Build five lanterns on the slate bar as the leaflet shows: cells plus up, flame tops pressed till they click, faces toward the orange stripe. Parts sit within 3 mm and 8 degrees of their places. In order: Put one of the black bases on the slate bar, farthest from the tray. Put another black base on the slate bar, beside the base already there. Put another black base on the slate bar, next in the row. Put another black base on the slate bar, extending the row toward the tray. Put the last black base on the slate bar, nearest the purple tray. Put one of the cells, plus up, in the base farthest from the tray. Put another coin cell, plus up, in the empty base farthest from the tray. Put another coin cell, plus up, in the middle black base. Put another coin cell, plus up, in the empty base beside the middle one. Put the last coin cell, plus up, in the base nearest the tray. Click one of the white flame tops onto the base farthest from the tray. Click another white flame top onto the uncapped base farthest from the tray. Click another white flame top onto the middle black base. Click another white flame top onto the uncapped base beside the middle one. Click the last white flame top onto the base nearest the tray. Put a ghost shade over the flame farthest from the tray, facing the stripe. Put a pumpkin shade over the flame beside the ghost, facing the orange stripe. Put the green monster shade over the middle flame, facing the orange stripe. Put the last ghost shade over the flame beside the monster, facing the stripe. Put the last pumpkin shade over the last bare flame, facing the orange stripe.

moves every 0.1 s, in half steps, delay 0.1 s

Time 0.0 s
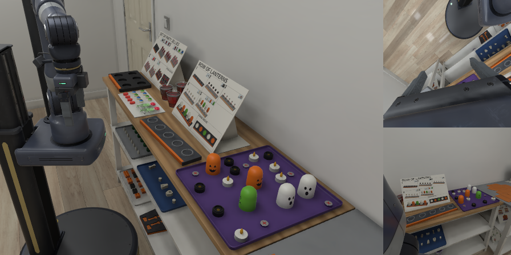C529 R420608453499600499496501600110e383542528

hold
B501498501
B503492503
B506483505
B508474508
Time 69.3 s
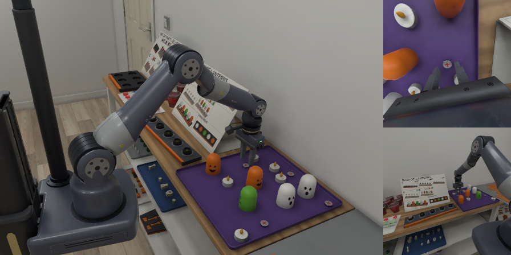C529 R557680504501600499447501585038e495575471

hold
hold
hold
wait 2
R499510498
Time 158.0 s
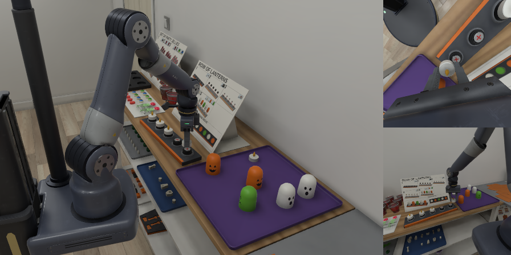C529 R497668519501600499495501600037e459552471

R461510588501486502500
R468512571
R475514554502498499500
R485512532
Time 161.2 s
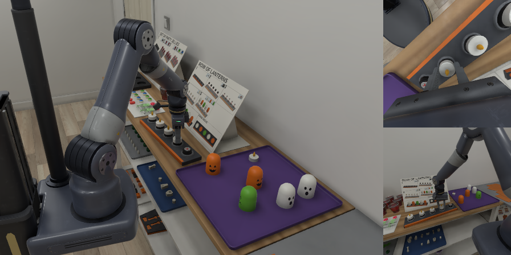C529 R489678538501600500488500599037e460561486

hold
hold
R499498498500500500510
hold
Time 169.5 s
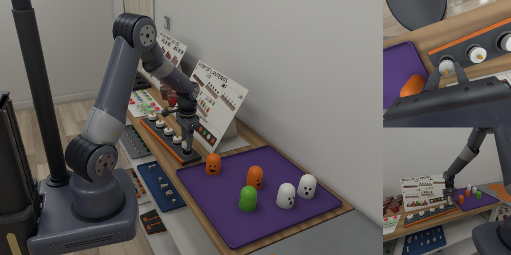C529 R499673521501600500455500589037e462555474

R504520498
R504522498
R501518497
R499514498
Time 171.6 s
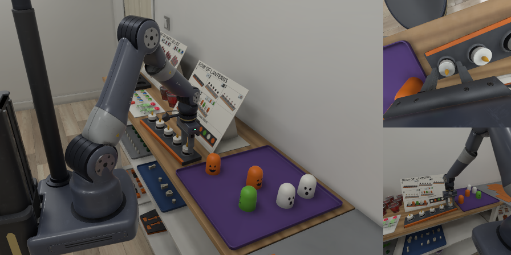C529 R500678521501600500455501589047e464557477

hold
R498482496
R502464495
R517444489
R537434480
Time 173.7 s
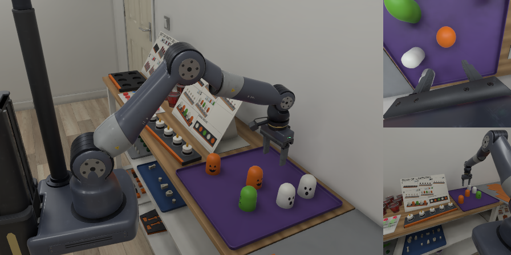C529 R580660479508600503450501587072e500573455

R590508452
R584508454
R568512462
R548512474
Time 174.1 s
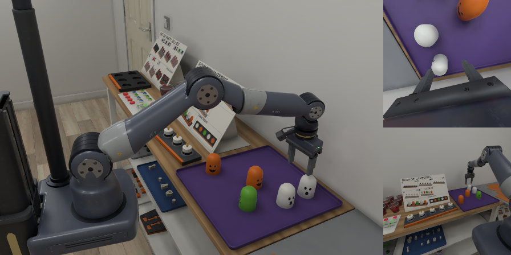C529 R597662470508600505450500587072e509585452

R531512485500498496500
R517512489
R506510495499500498500
R503506496
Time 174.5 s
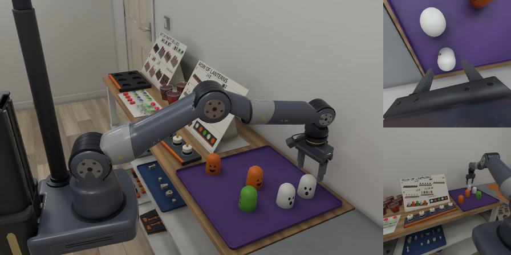C529 R603666467510599504449501586072e515595450

R500502500
hold
hold
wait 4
R496498500
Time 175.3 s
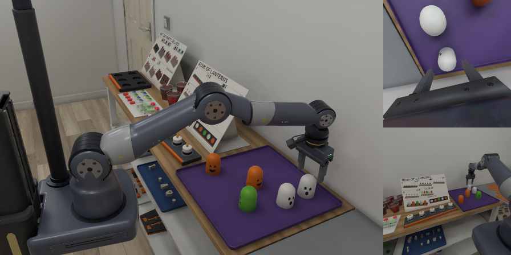C529 R603666467510599504449501586072e515596451

hold
hold
hold
R500514500
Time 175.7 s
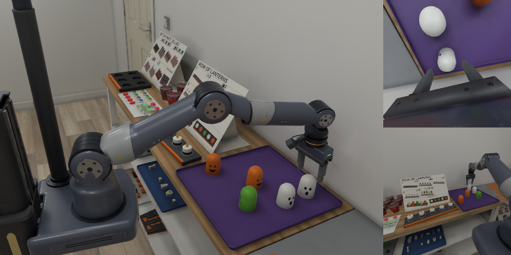C529 R603666467510599504449501586072e515595451

R500530500
R500540500
R497540499
R497532499
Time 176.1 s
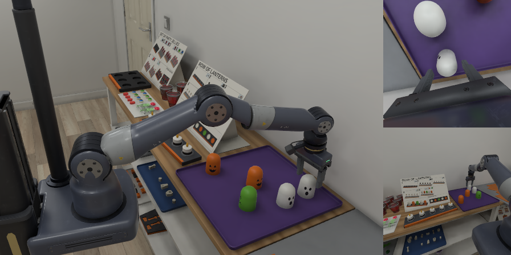C529 R603673467510599504449501586072e516597451

R497518499
hold
R499500498
R499498498500500500476
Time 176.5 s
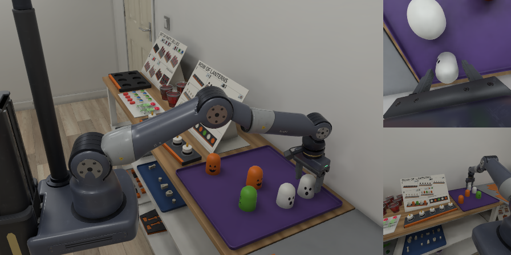C529 R603676467510599504449501586072e516599451

hold
hold
hold
hold
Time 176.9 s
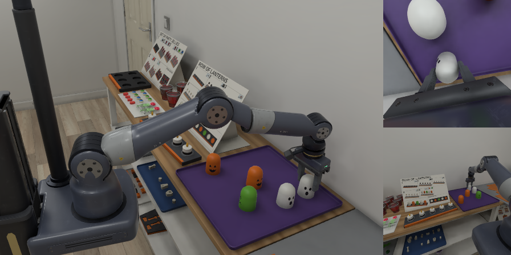C529 R603677467510599504449501586053e516599451

hold
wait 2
R498482501
R495462503
R477440511500502500500
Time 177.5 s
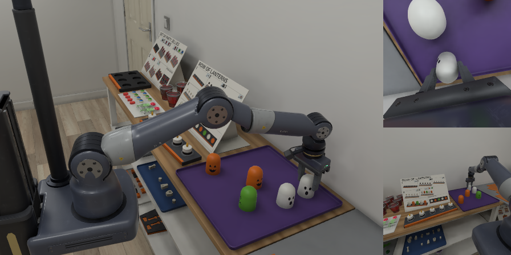C529 R603674467510599504449501586051e516597451

R456428524
R436432538500504500500
R421446548501508502500
R413460554501510502500
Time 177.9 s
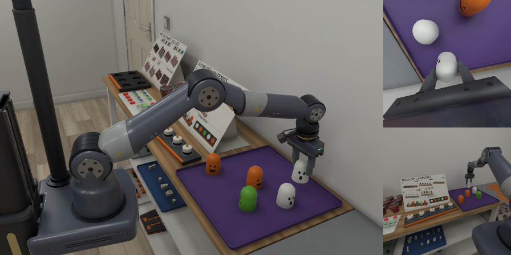C529 R593661474510599504452501588051e505580454

R409468556501512502500
R410476557500514500500
R410478557500514500500
R411482559501514502500
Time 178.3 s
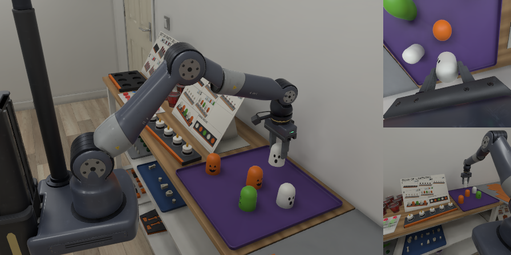C529 R576655485511599503459501591051e494569457

R409486560501514502500
R410488562501514502500
R410490562500514500500
R412492561500514500500
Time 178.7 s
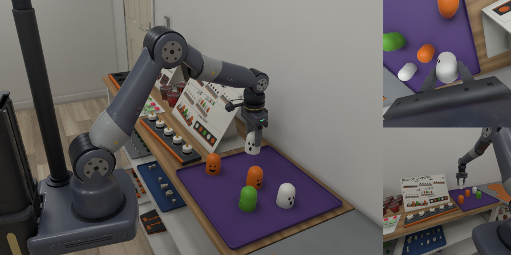C529 R556652498511599503469501595051e482560462

R413494563501514502500
R412494565501514502500
R413496567501514502500
R414496566500514500500
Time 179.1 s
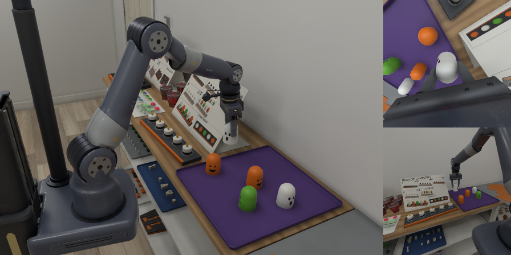C529 R535651515511599501481501598051e469555468

R416498565500514500500
R415498568503514501500
R415500568501514502500
R417500567501514502500
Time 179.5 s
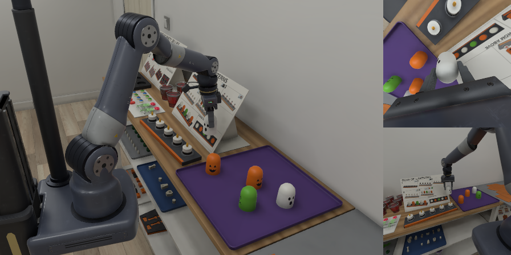C529 R517651530511599501492500600051e462554473

R416500570501514502500
R419500571500514500500
R419500571500514500500
R421502570503514501500
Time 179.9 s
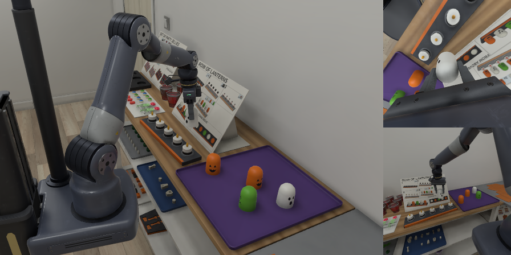C529 R499651546511599499503501600051e456557481

R422500572503514501500
R422502574500512500500
R422504574500512500500
R422504574500512500500
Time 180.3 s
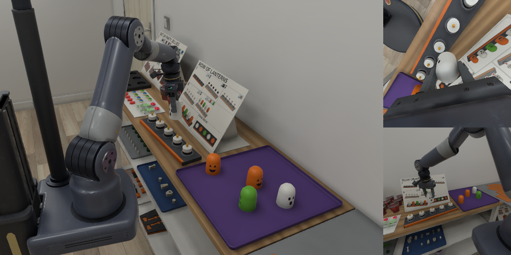C529 R482652562511599498513500599051e450562491

R423504575501510502500
R425508574503508501500
R432510571
R444510559500502500500
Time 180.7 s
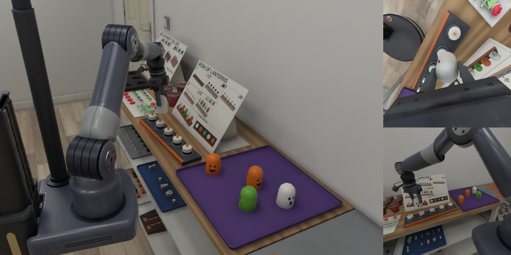C529 R467653577511599498520500598051e446568500

R460510542
R473510527
R485510514
R492508506
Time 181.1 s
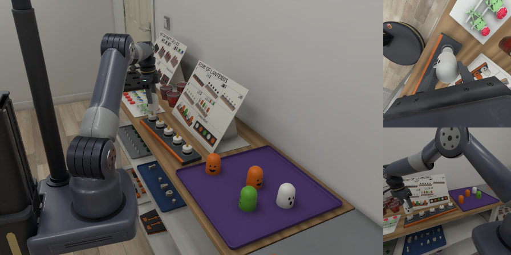C529 R458656588511599497521500598051e442576508

R496508502
hold
hold
hold
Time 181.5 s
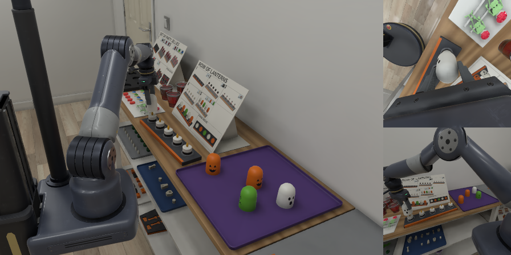C529 R457658589511599498521500598051e441578509

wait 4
R501498497
hold
hold
R503512496
R505528496
R503542496
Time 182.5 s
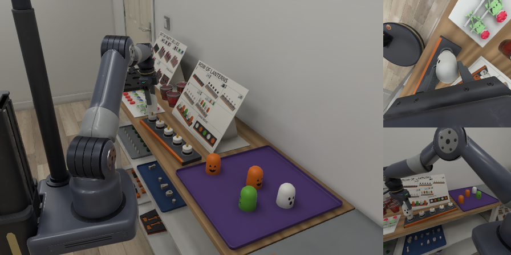C529 R457658589511599498521500598051e441578509

R498550496
R499550498
R499542498
R501528497
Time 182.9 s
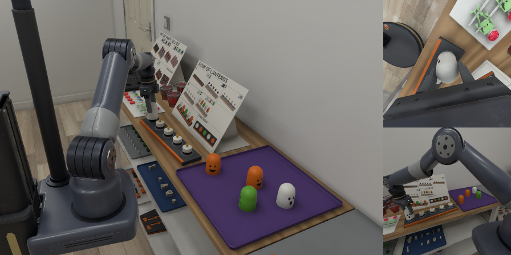C529 R457670589511599497521500598051e442582512

R501516497
hold
hold
R499500498500500500510
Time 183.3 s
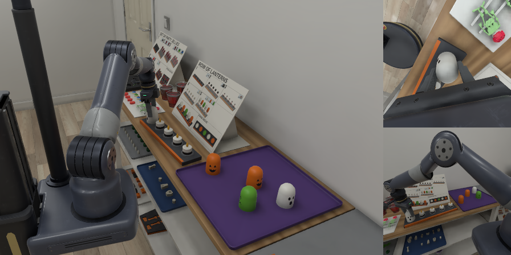C529 R458673589511599498521500598051e442583513

hold
hold
hold
hold
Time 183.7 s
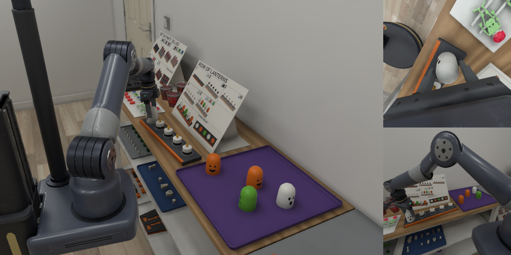C529 R457673589511599498521500598061e442583513

hold
R501482497
R502462495
R508438485
R519426471500498500500
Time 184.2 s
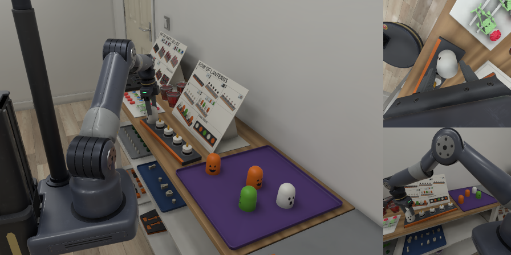C529 R458666587511599498521500598061e442579510

R537432448501492502500
R553448427501488502500
R560468417499488503500
R561482415500488504511
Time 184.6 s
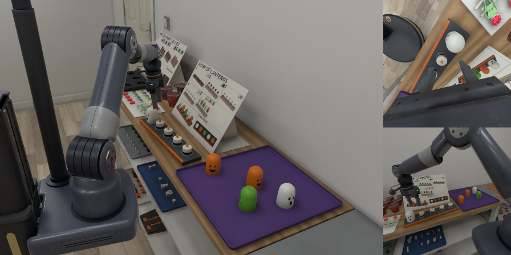C529 R467655576510599499515499599061e445569501

R563492411500486504500
R564496408499486503500
R565498410499486503500
R563498411499488503500
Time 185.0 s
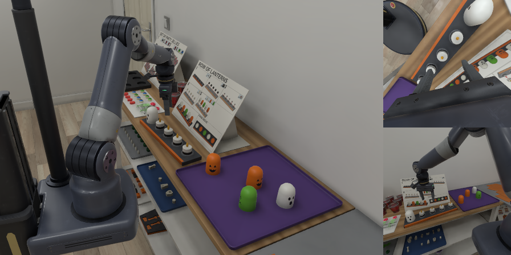C529 R481654556507600500504500600072e450559488

R563498411499488503500
R563498411499486503500
R563500411499486503500
R563502411499486503500
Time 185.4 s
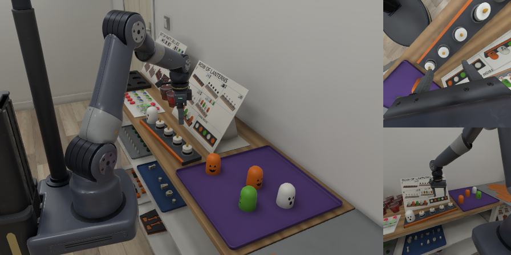C529 R496654535504600500492500600072e456553474

R563504411499486503500
R564504413499488503500
R563508411499488503500
R563512411499488503500
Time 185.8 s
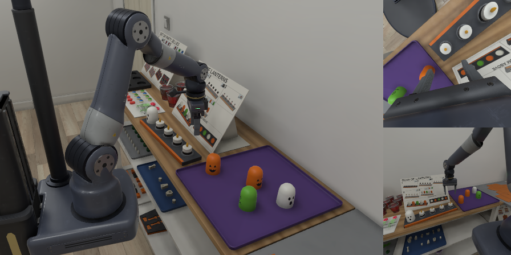C529 R508656518502600500484500599072e459551467

R561518415498490501500
R557524421498492501500
R543528439
R529530459
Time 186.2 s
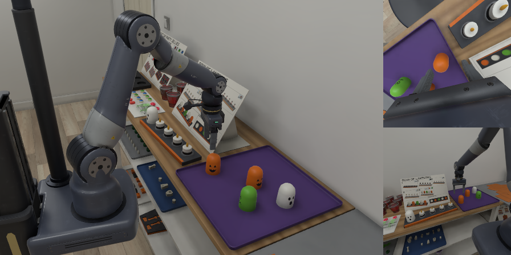C529 R521660501500600500477500597072e466551462

R515528477
R506522490
R501514497
R499508498
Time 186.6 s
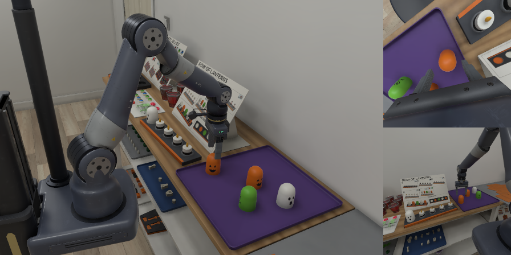C529 R524666497500600499477501597072e470553461

R499504498
hold
hold
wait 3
R500514500
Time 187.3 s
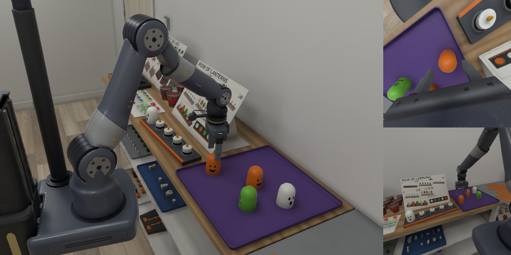C529 R524667497500600499477501597072e471554462

R502530499
R501540497
R501540497
R499532498
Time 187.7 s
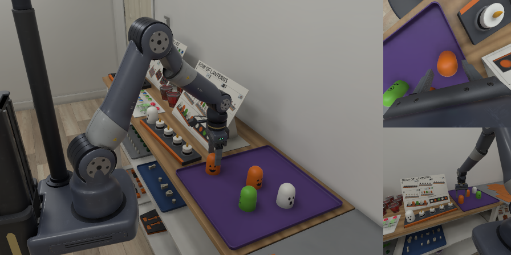C529 R525675497500600499477501597072e475557465

R499518498
R499508498
hold
hold
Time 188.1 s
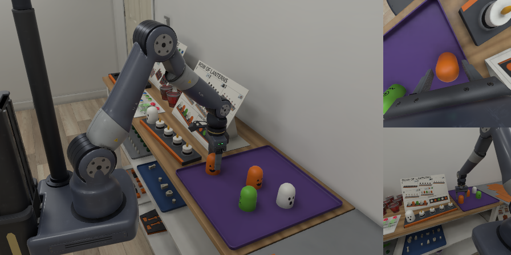C529 R525677497500600499477501597072e476558465

R499498498502500499476
hold
hold
hold
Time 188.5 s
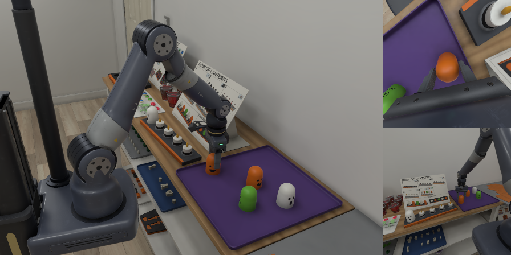C529 R525677497501600500477500597053e476558465

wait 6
R497498499
hold
hold
R499500498
hold
R499496498
R499484498
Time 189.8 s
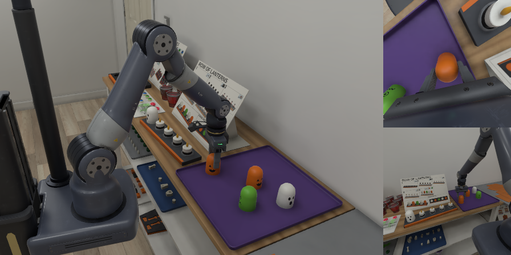C529 R525677497501600500477500597051e476558465

R498466501
R491442509500504500500
R484424521500508500500
R468426540500514500500
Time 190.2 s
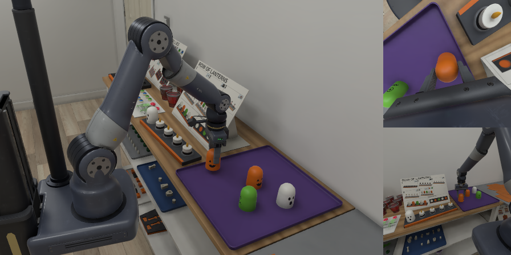C529 R524670498501600500478500598051e472555463

R454434556498522501500
R446448567500528500500
R442464573501528502500
R440474578501530502500
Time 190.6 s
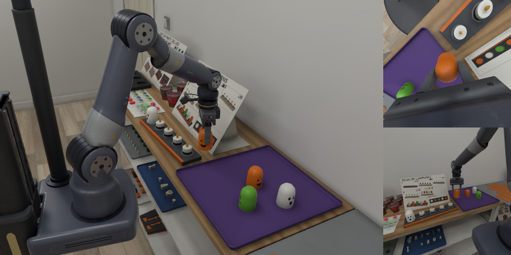C529 R514655511501600499496501600051e461551464

R438482579500530500500
R436488578500530500500
R437492580503530501500
R438496577503528501500
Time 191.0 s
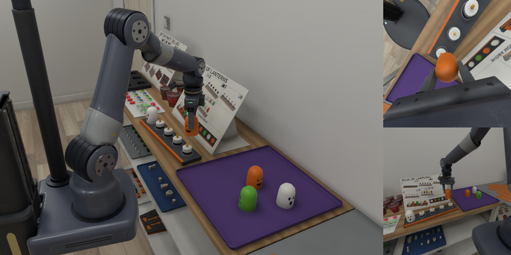C529 R500652529501600499518501598051e457552471

R437500580501528502500
R437500580500530500500
R437502580502530499500
R438504577503528501500
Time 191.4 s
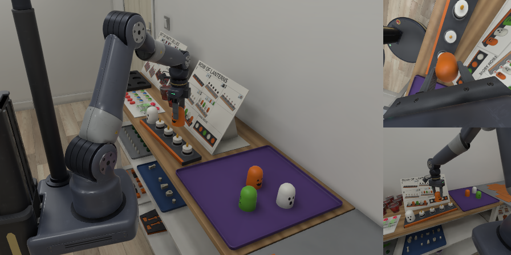C529 R487652547501600499540500592051e453556481

R439506575501528502500
R440508574500522500500
R444510567502514499500
R458510552
